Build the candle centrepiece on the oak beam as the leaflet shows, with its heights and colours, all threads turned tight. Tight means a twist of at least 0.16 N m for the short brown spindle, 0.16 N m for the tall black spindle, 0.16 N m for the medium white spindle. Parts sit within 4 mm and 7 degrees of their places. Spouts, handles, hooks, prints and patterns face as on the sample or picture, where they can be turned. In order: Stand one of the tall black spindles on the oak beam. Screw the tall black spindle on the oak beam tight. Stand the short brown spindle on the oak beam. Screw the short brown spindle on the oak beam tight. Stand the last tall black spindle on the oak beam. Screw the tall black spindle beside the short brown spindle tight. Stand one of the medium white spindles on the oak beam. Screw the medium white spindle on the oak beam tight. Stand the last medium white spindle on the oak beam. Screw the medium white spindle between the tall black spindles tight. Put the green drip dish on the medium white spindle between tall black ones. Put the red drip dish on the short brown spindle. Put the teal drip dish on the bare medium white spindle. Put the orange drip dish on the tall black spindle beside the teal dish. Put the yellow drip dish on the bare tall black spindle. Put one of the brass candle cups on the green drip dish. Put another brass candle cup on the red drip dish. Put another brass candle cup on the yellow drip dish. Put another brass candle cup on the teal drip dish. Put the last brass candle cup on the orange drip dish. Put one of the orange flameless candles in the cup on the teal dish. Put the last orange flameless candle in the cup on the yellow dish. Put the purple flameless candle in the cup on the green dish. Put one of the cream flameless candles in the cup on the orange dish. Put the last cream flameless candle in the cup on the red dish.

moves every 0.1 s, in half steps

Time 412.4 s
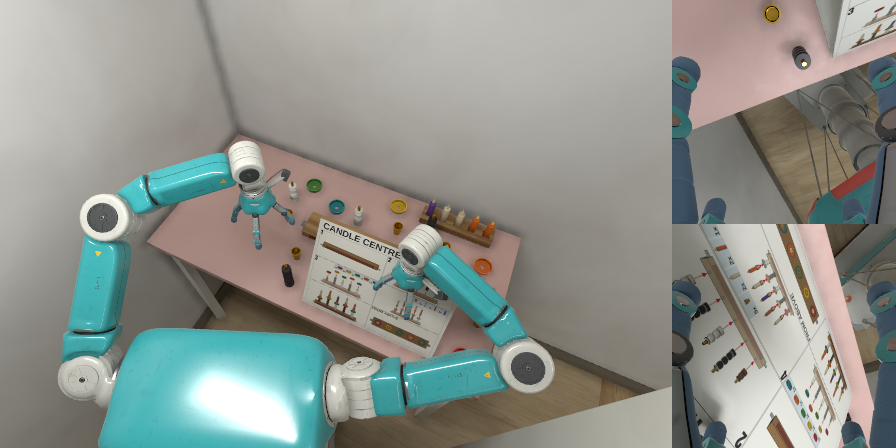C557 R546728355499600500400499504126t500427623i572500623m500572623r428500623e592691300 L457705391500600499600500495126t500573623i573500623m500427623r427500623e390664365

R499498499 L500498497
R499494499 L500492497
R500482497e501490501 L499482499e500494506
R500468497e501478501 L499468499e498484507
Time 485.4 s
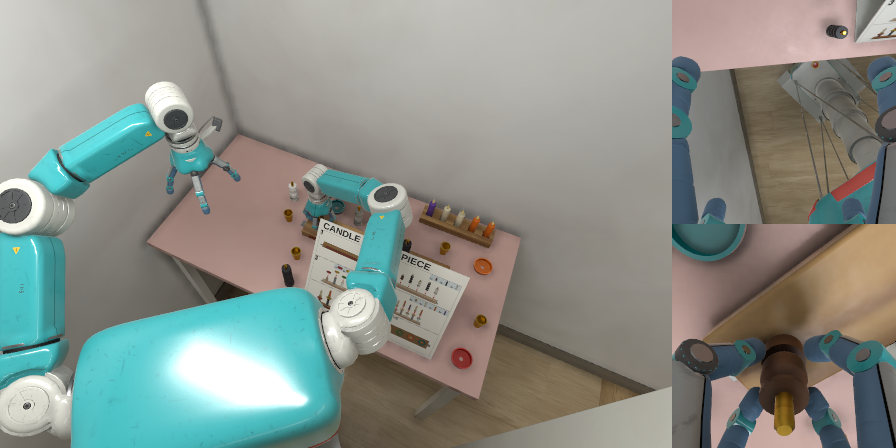C557 R489776436500600500484500401038t500475623i526500624m500526624r475500623e535691389 L429670392500600499597500524126t500573623i573500623m500427623r427500623e373636351

R501496499501392501500
R499496499500392500500
R500498497500398500500e500498500
R500498497500436500500
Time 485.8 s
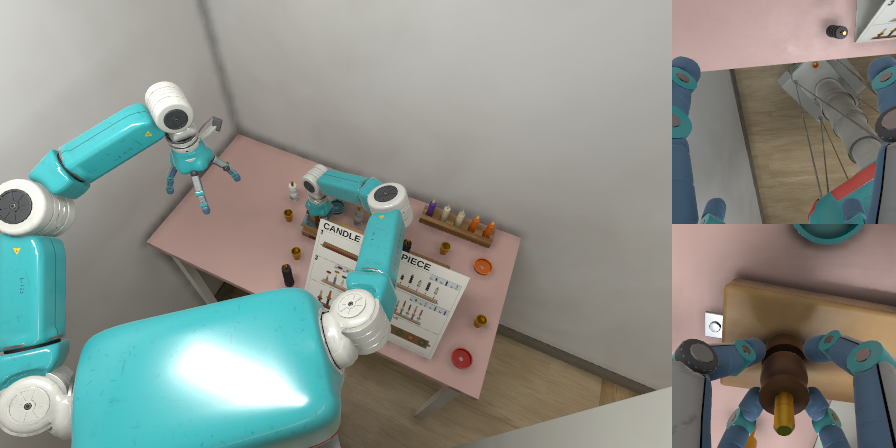C557 R489776436500600500555500417038t500475623i526500624m500526624r475500623e535690389 L429670392500600499597500524126t500573623i573500623m500427623r427500623e373636351

R501496499
hold
hold
Rt500505500i495500500m500495500r504500500
R501498499500504500500i494500500m500494500r505500500
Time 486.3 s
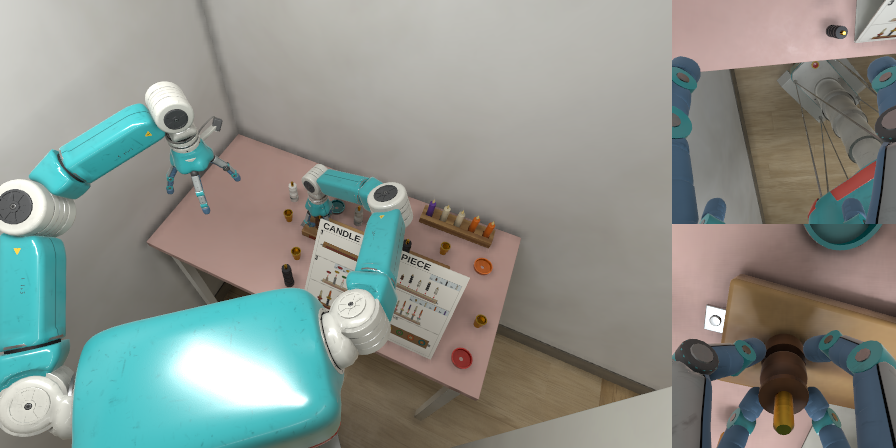C557 R489776436501600500558499419036t500476623i526500624m500525624r475500623e535690390 L429670392500600499597500524126t500573623i573500623m500427623r427500623e373636351

R500498497500512500500t500505500i494500500m500494500r505500500
R500498497500528500500t500505500i493500500m500494500r505500500
R500498497500560500500t500501500i493500500m500494500r505500500
R501498499500590500500i498500499m500499499r503500500
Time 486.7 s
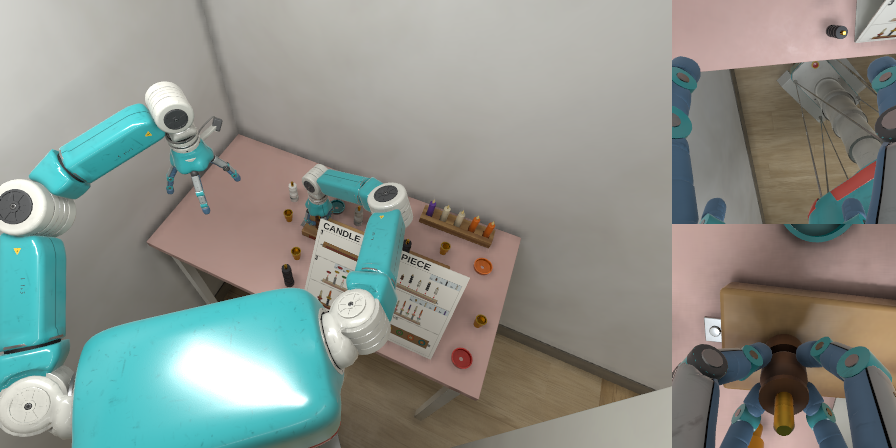C557 R489776436500600500537500407027t500480624i520500625m500520624r480500624e536690389 L429670392500600499597500524126t500573623i573500623m500427623r427500623e373636351

R501498499500604500500t500509496i487500494m500487494r511500495e501498499
R500498497500608500500t500517492i477500487m500477487r521500488
R499496499500608500500t500522487i470500480m500471481r529500481
R500496500500608500500t500521488i471500481r528500482e496498501
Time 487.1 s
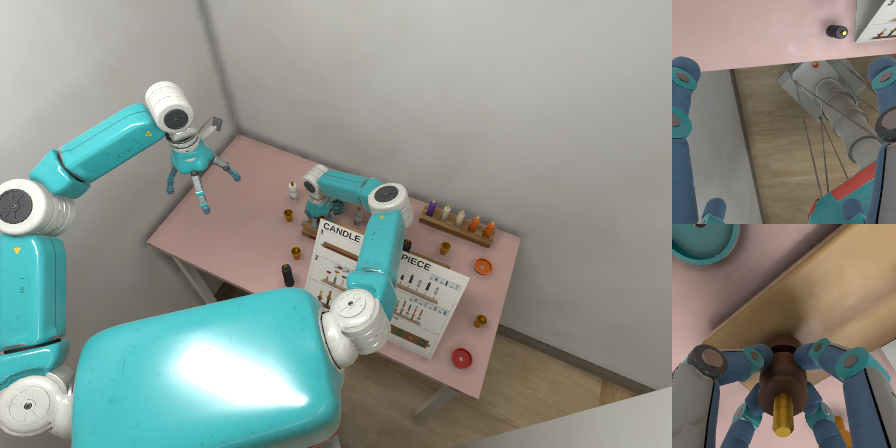C557 R489776436500600500460500408024t500481623i518500623m500518623r481500623e536691389 L429670392500600499597500524126t500573623i573500623m500427623r427500623e373636351

R501496499500608500500m500472482r527500483
R500496497501608499500i472500482
R501496499499608499500
R501496499499608499500e500498500
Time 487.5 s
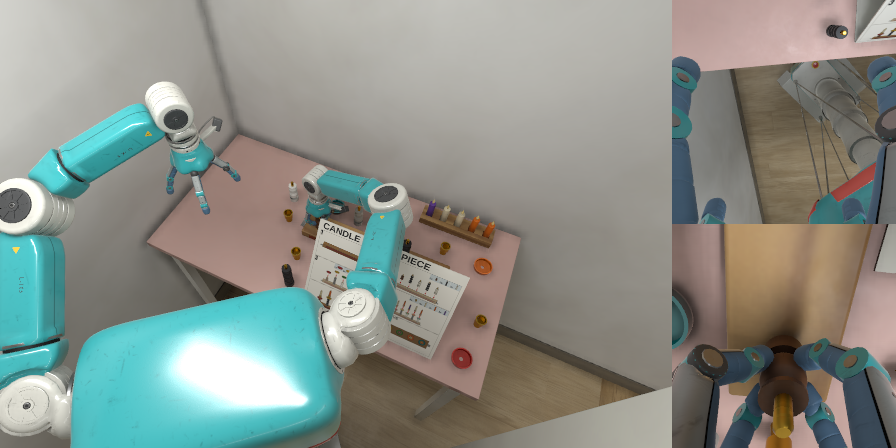C557 R489776436500600500410500456024t500481623i518500623m500518623r481500623e536691389 L429670392500600499597500524126t500573623i573500623m500427623r427500623e373636351

R501496499500608500500
R501496499500606500500
R501496499500606500500e500496500
R501496499500610500500
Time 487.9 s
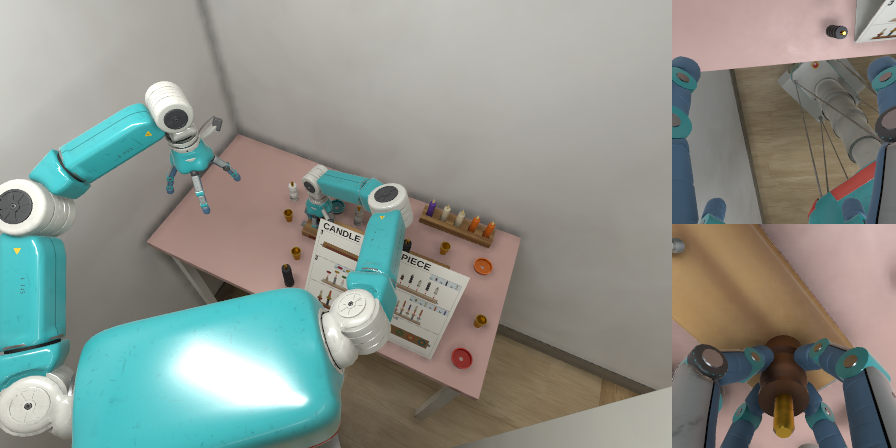C557 R489776436500600500410500543024t500481623i518500623m500518623r481500623e536690389 L429670392500600499597500524126t500573623i573500623m500427623r427500623e373636351

R501496499499608499500
R501496499499608499500
R501496499500608500500e499496501
R501496499500608500500
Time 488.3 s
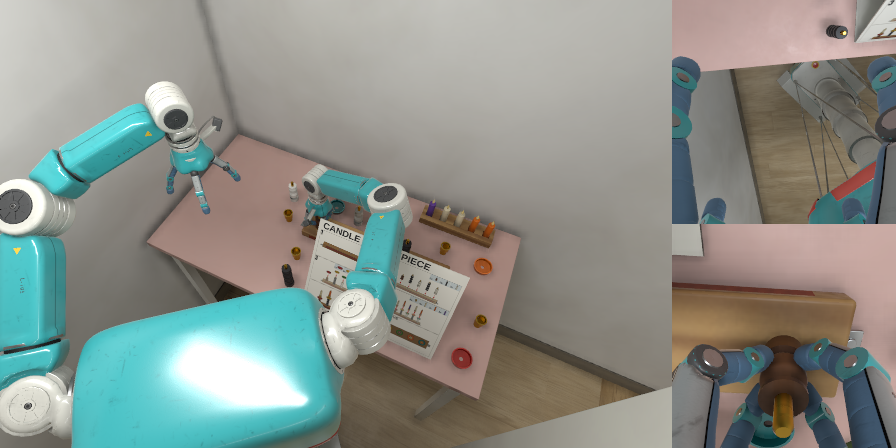C557 R489776436500600500469500595024t500481623i518500623m500518623r481500623e535690389 L429670392500600499597500524126t500573623i573500623m500427623r427500623e373636351

R501496499500608500500
R500496497500606500500
R500496497500608500500
R500496497499610499500e496496501
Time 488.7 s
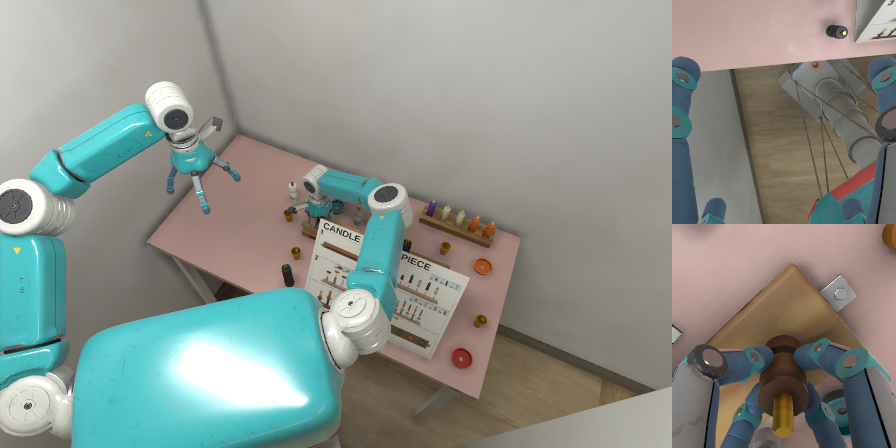C557 R489776436500600500546500589024t500481623i518500623m500518623r481500623e536691389 L429670392500600499597500524126t500573623i573500623m500427623r427500623e373636351

R500496497499610499500
R500496497501482501500
R500498497501436501500
hold
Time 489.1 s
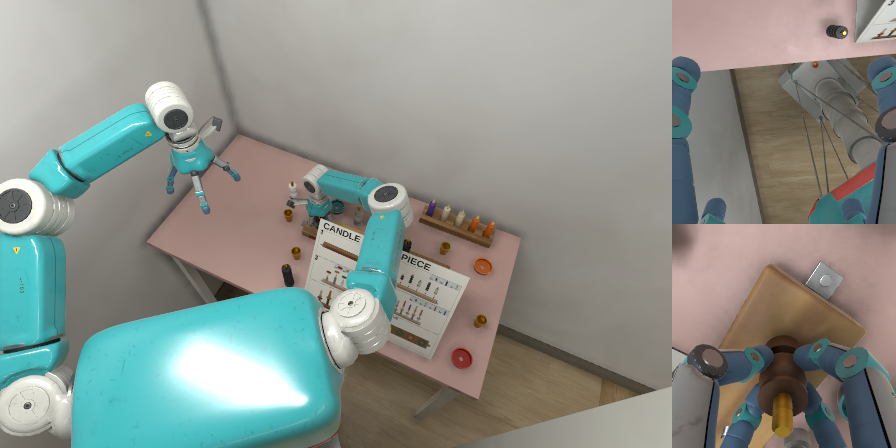C557 R489776436500600500558500581024t500481623i518500623m500518623r481500623e536691389 L429670392500600499597500524126t500573623i573500623m500427623r427500623e373636351

hold
hold
R501496499500518500500
R501496499500532500500
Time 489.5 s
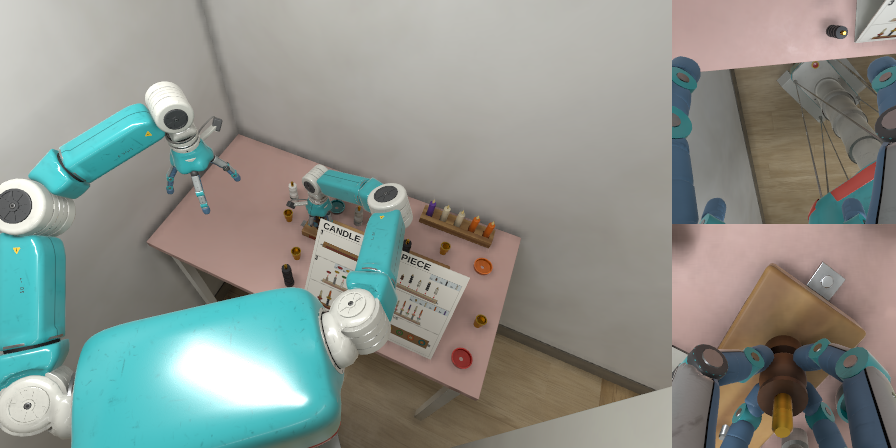C557 R489776436500600500562500579024t500481623i518500623m500518623r481500623e535691389 L429670392500600499597500524126t500573623i573500623m500427623r427500623e373636351

R501498499500524500500
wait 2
Rt500516492i479500488m499478488r522500488
Rt500505498i492500497m500492497r508500497
R500496497t500499500i501500500m500501500r499500500
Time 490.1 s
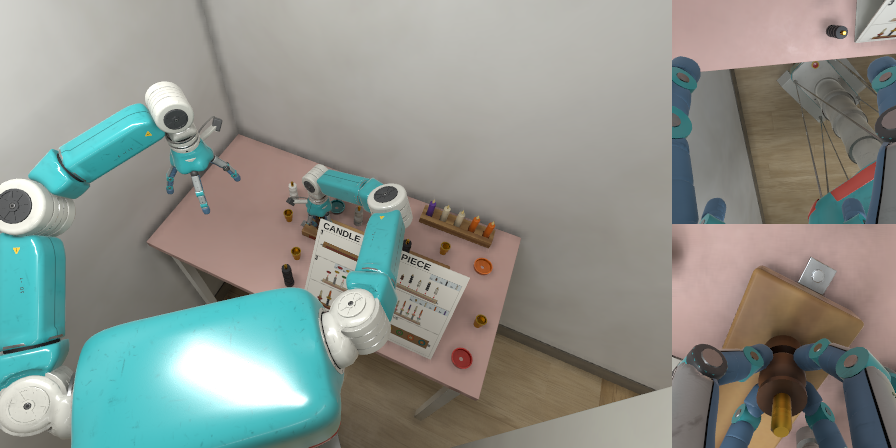C557 R489776436500600500569500572025t500480623i518500623m500519623r480500623e535691389 L429670392500600499597500524126t500573623i573500623m500427623r427500623e373636351

Rt500498500i502500500m500502500r498500500
Rt500497500i503500500m500503500r497500500
Rt500496500i503500500m500503500r496500500
Rt500489500i513500500m500513500r489500500
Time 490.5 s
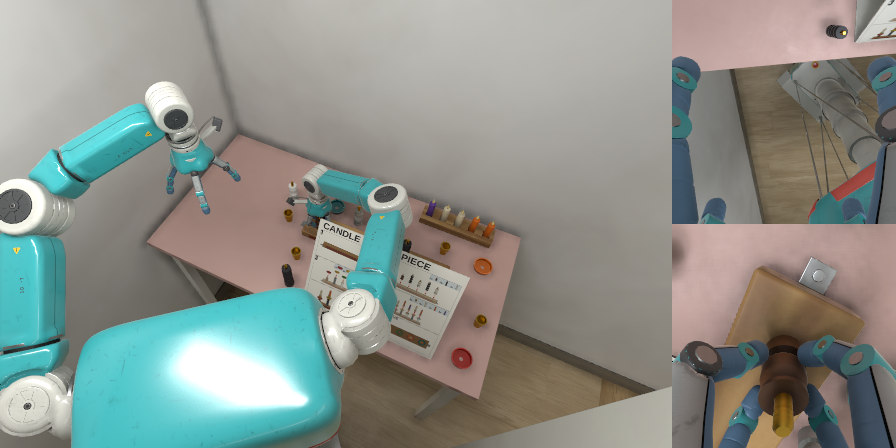C557 R489776436500600500569500572033t500476623i522500623m500522623r476500623e536691389 L429670392500600499597500524126t500573623i573500623m500427623r427500623e373636351

Rt500487500i515500500m500514500r487500500
Ri512500500r490500500
R501496499
hold
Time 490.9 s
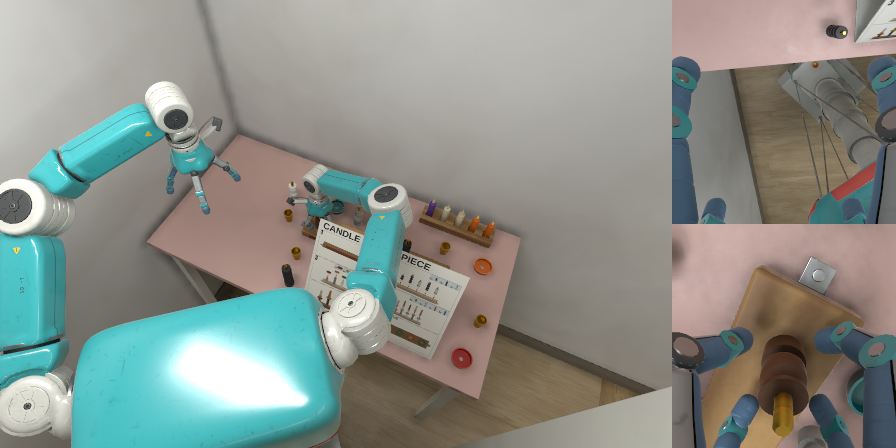C557 R489776436500600500569500572057t500464623i535500624m500535623r465500623e536691389 L429670392500600499597500524126t500573623i573500623m500427623r427500623e373636351

Rr499500500
R500492497
R500470497
R499444499
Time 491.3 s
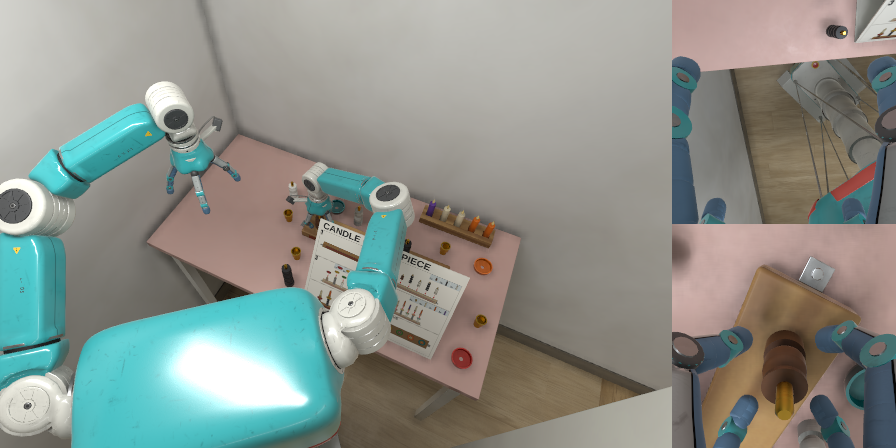C557 R489772436500600500569500572058t500464623i536500624m500536623r465500623e536689389 L429670392500600499597500524126t500573623i573500623m500427623r427500623e373636351

R499424496500492500500
R494418492500484500500
R480428483500474500500
R466446472500468500500e497464503
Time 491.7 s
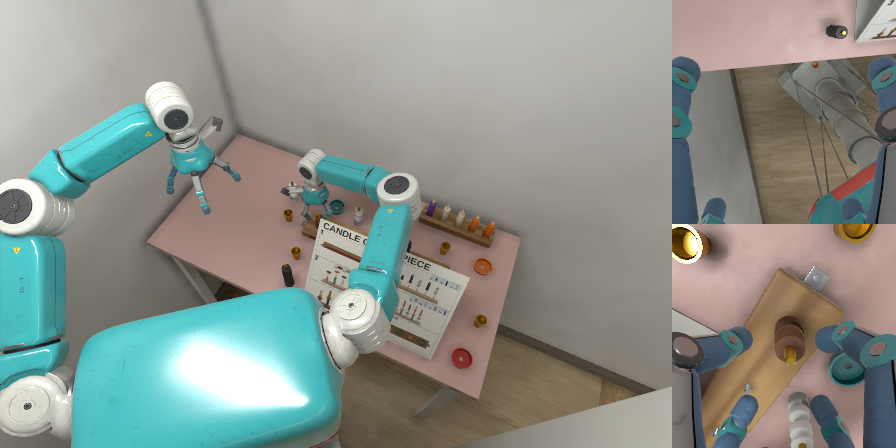C557 R486757434500600500558500581058t500464623i536500624m500536623r465500623e540681389 L429670392500600499597500524126t500573623i573500623m500427623r427500623e373636351

R453464462500464500500
R449480458500464500500
R447490451500464500500
R450496448500464500500
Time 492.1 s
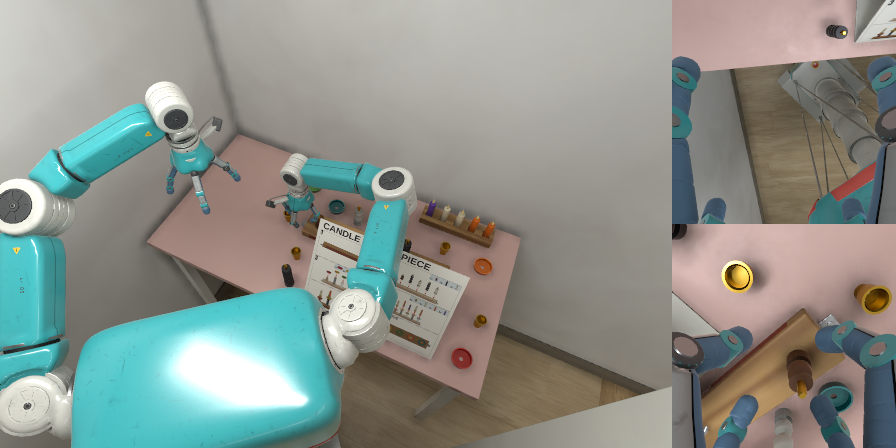C557 R475753424500600500534500594058t500464623i536500624m500536623r465500623e537678390 L429670392500600499597500524126t500573623i573500623m500427623r427500623e373636351

R458496442500464500500
R468498435500464500500
R478498431500464500500
R485498429500464500500
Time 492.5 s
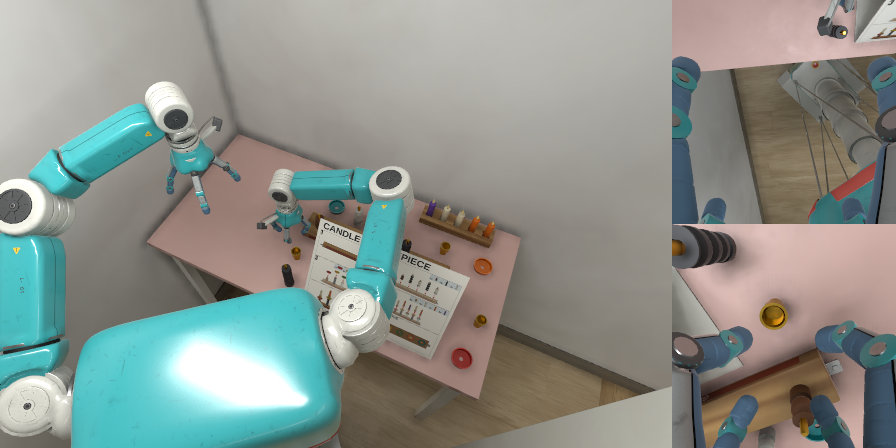C557 R468753411500600500507500600058t500464623i536500624m500536623r465500623e535677391 L429670392500600499597500524126t500573623i573500623m500427623r427500623e373636351

R489498428500464500500
R494498427499464499500e500492500
R499498426499464499500e500490500
R501498431500466500500
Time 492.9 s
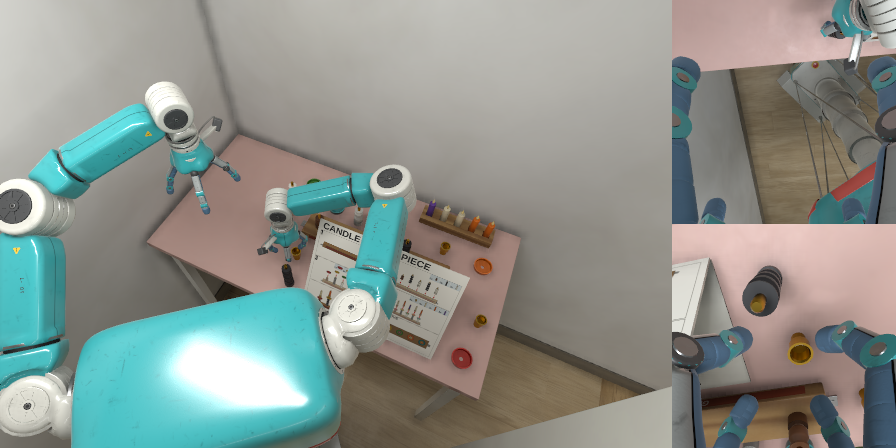C557 R467753395500600500480500598058t500464623i536500624m500536623r465500623e536676391 L429670392500600499597500524126t500573623i573500623m500427623r427500623e373636351

R504498439500472500500
R504496453500478500500
R503498472500486500500
hold
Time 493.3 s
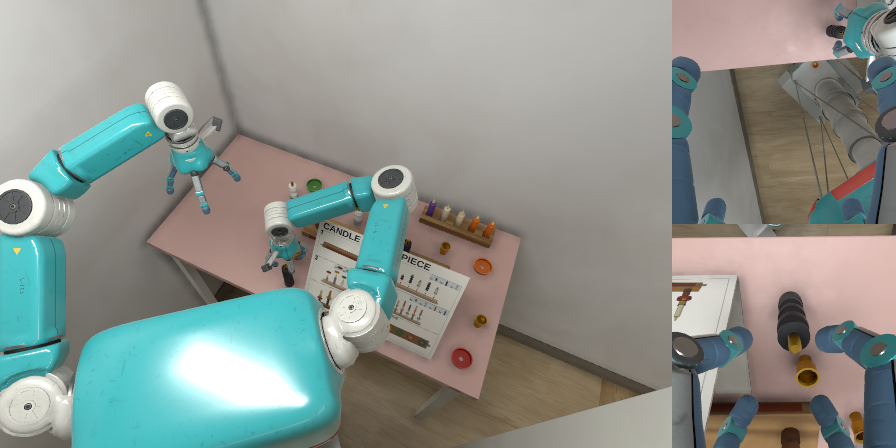C557 R467753387500600500467500594058t500464623i536500624m500536623r465500623e536676391 L429670392500600499597500524126t500573623i573500623m500427623r427500623e373636351

hold
hold
hold
R493506496t500505500i495500500m500495500r504500500
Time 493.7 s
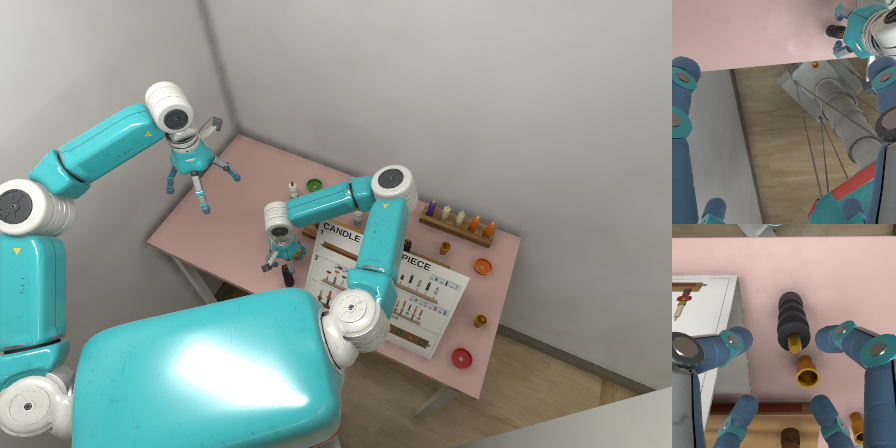C557 R467753387500600500467500594058t500464623i536500624m500536623r465500623e536676391 L429670392500600499597500524126t500573623i573500623m500427623r427500623e373636351

R486518494i494500500r505500500
R487532496t500506500m500494500r505500500
R491544497t500506500i494500500m500494500r505500500
R497548500t500506500i494500500m500494500r505500500
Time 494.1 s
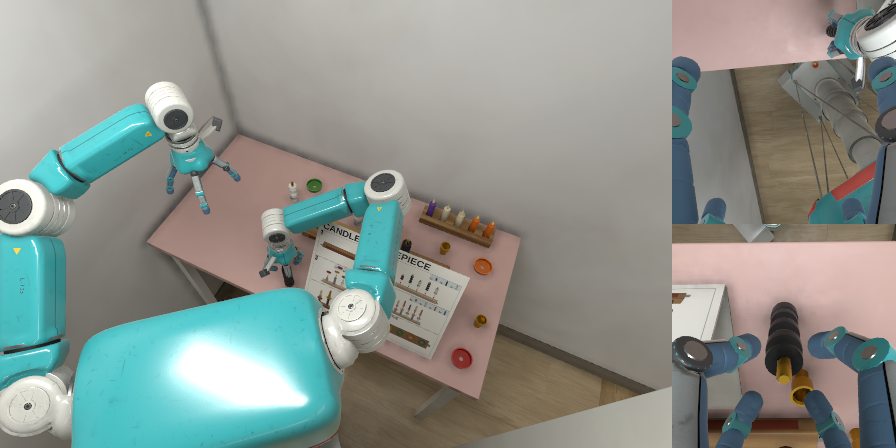C557 R465762386500600500467500594044t500472623i529500624m500529623r470500623e533681391 L429670392500600499597500524126t500573623i573500623m500427623r427500623e373636351

R499548499t500506500i494500500m500494500r505500500
R501536499t500506500i494500500m500494500r505500500
R500524497t500505500i494500500m500494500r505500500
Rt500506500i494500500m500494500r505500500
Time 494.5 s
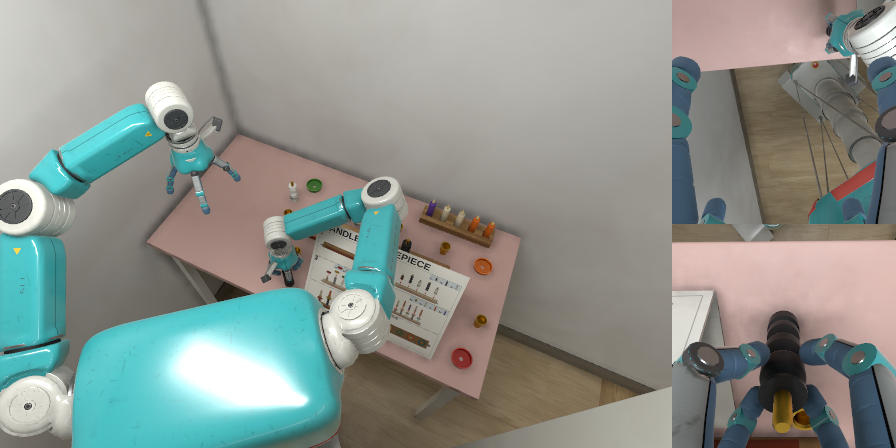C557 R465769386500600500467500594030t500479623i522500624m500522624r476500623e532687391 L429670392500600499597500524126t500573623i573500623m500427623r427500623e373636351

R501500499t500506500i494500500m500494500r505500500
Rt500504500i494500500m500494500r505500500
Rt500500499i498500499m500499499r505500500
Rt500509496i488500495m500487494r511500496
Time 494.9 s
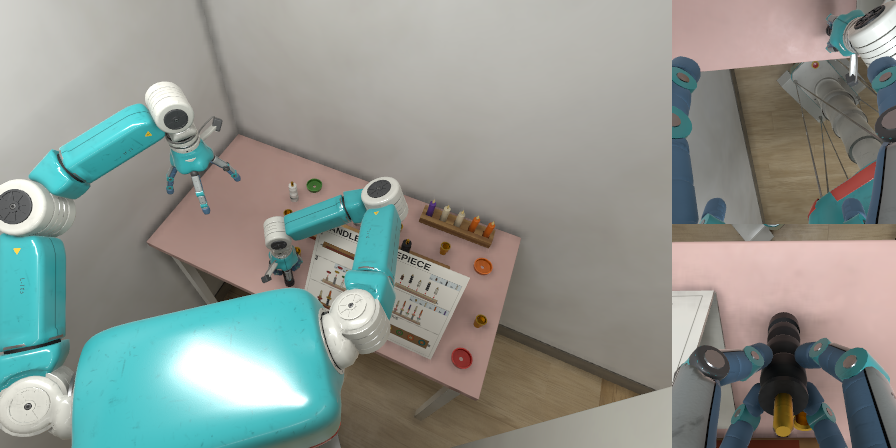C557 R465769386500600500467500594027t500480624i519500624m500521624r479500624e532687391 L429670392500600499597500524126t500573623i573500623m500427623r427500623e373636351

Rt500517491i478500487m500477487r521500488
Rt500522488i470500481m500469481r528500482
Rt500521488
R500492497i472500482
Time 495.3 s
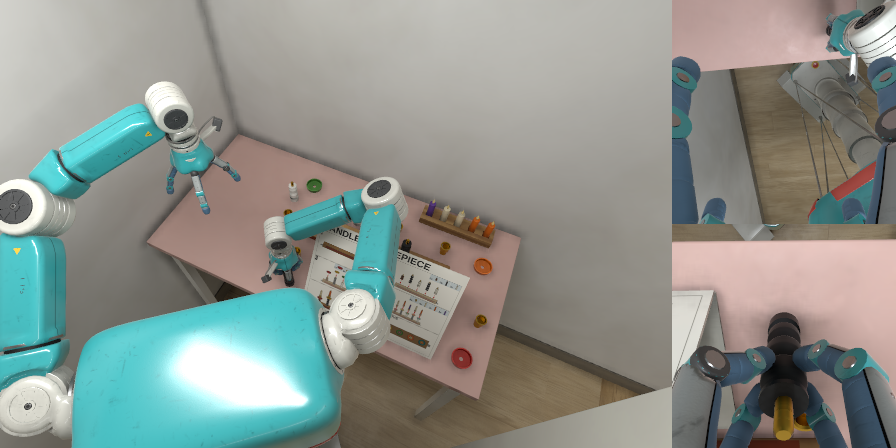C557 R465769386500600500467500594024t500483623i517500623m500519623r480500623e532687391 L429670392500600499597500524126t500573623i573500623m500427623r427500623e373636351

R500468497500494500500
R501438501500486500500e506456503
R502412510500478500500e510440501
R500398520500470500500e513434501
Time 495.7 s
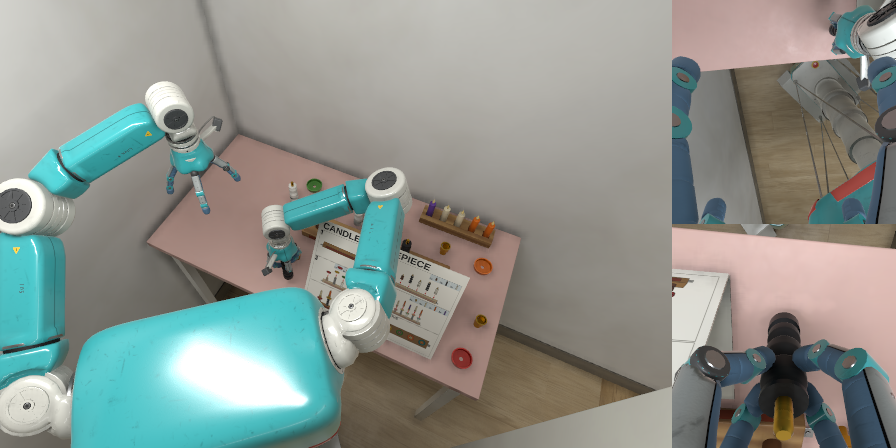C557 R465755388500600500455500589024t500483623i517500623m500519623r480500623e533679391 L429670392500600499597500524126t500573623i573500623m500427623r427500623e373636351

R502400538500466500500e516436496
R503414557499466501500e511450494
R504436582499466501500
R505464598500464500500
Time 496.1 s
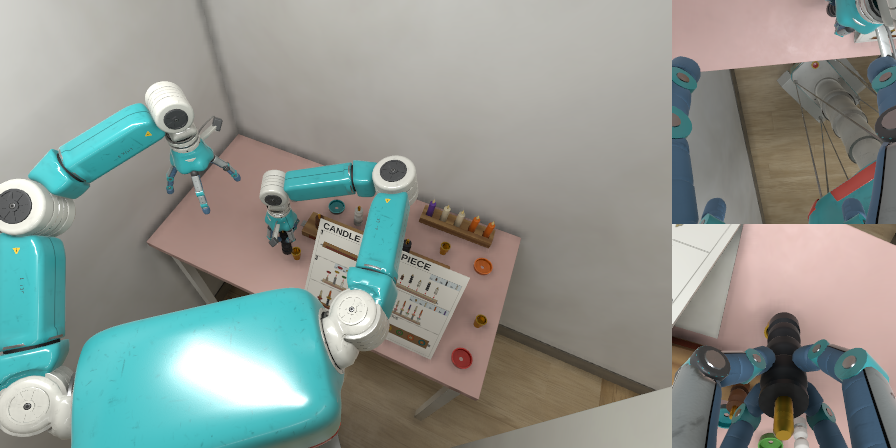C557 R466740400499600500436500577024t500483623i517500623m500519623r480500623e536668390 L429670392500600499597500524126t500573623i573500623m500427623r427500623e373636351

R518486602500464500500
R535500596500466500500
R560508579501466501500
R584508560503464500500
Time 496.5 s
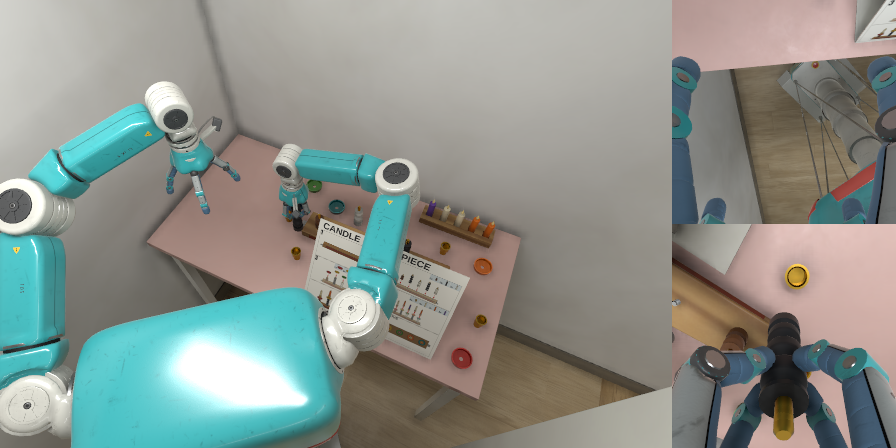C557 R476740423499600499417500556024t500483623i517500623m500519623r480500623e538670390 L429670392500600499597500524126t500573623i573500623m500427623r427500623e373636351

R599506539503464500500e558496478
R606508520501466501500
R609506506500466500500
R606506498500466500500
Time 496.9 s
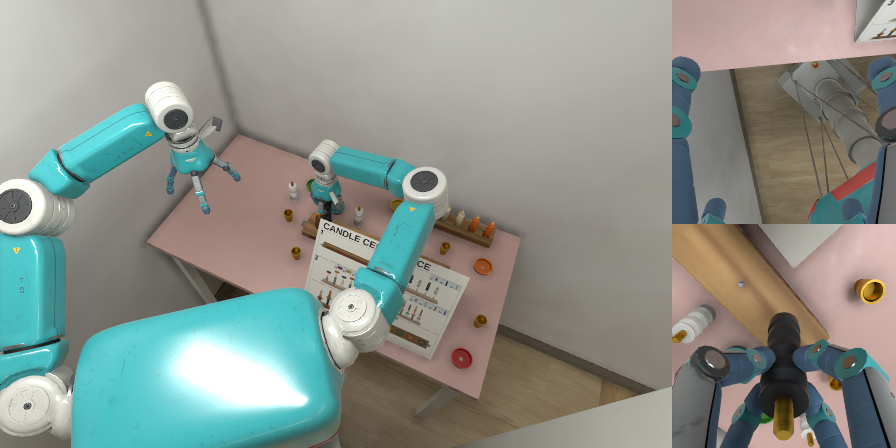C557 R499742427499600500405500533024t500483623i517500623m500519623r480500623e552670384 L429670392500600499597500524126t500573623i573500623m500427623r427500623e373636351

R592504495501470499500
R571502494501476499500
R538500495
R513498496500496500500
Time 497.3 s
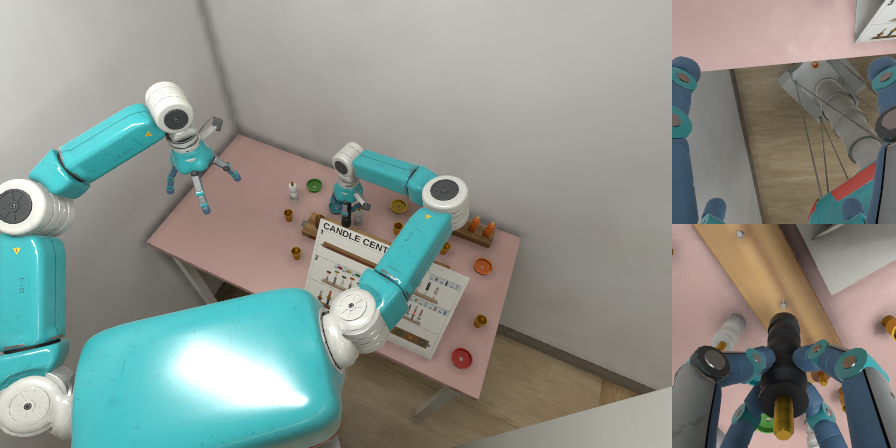C557 R511743426500600500402500519024t500483623i517500623m500519623r480500623e562669377 L429670392500600499597500524126t500573623i573500623m500427623r427500623e373636351

Ri473501483r528501482
R499496499
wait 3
R500496500
hold
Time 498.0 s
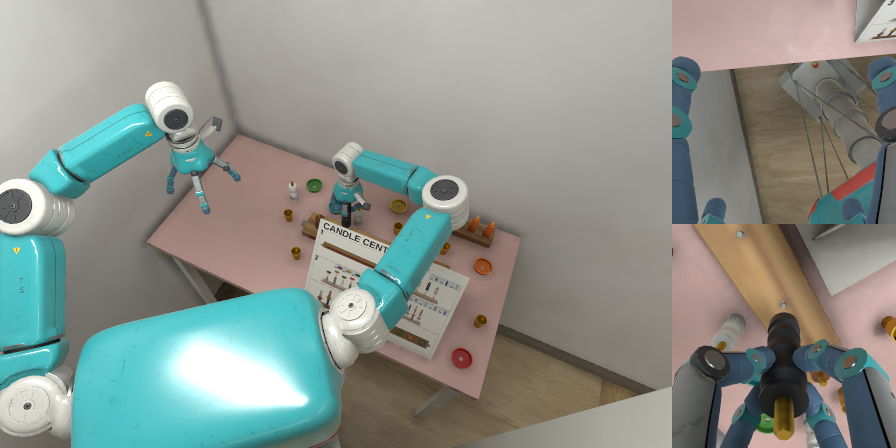C557 R511743426500600500402500519024t500483623i517500623m500519623r480500623e562669377 L429670392500600499597500524126t500573623i573500623m500427623r427500623e373636351

hold
hold
R503524494
R504552493e496516504
